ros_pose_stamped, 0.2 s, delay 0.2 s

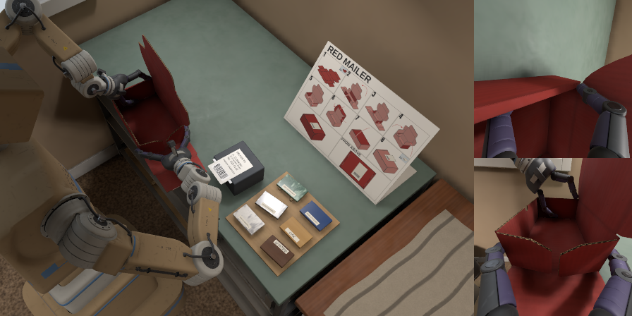R 419 -9 799, 22 95 -24, 97 -23 0, 126, tips 0 -82 141, 0 91 135. L 503 186 815, 71 -2 -70, 70 -7 71, 77, tips 0 48 146, 0 -46 147. Base. Camera -7 -754 1985, 39 37 -84, 69 -73 0
right_pose: {position: {x: 0.4190, y: -0.0089, z: 0.7992}, orientation: {x: -0.617, y: -0.490, z: -0.482, w: 0.383}}
right_gripper: {position: 0.1261}
right_thumb: {thumb_x: 0.0000, thumb_y: -0.0823, thumb_z: 0.1415}
right_index: {index_x: 0.0000, index_y: 0.0910, index_z: 0.1353}
left_pose: {position: {x: 0.5035, y: 0.1861, z: 0.8154}, orientation: {x: 0.675, y: 0.627, z: 0.277, w: 0.271}}
left_gripper: {position: 0.0769}
left_thumb: {thumb_x: 0.0000, thumb_y: 0.0476, thumb_z: 0.1457}
left_index: {index_x: 0.0000, index_y: -0.0459, index_z: 0.1473}
base: {forward: 0.0000, left: 0.0000, turn_left: 0.000}

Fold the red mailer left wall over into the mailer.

right_pose: {position: {x: 0.4192, y: -0.0091, z: 0.7991}, orientation: {x: -0.618, y: -0.489, z: -0.482, w: 0.383}}
right_thumb: {thumb_x: 0.0000, thumb_y: -0.0798, thumb_z: 0.1429}
right_index: {index_x: 0.0000, index_y: 0.0875, index_z: 0.1373}
left_pose: {position: {x: 0.5026, y: 0.1891, z: 0.8130}, orientation: {x: 0.699, y: 0.611, z: 0.277, w: 0.247}}
left_gripper: {position: 0.0770}
left_thumb: {thumb_x: 0.0000, thumb_y: 0.0470, thumb_z: 0.1457}
left_index: {index_x: 0.0000, index_y: -0.0468, index_z: 0.1475}
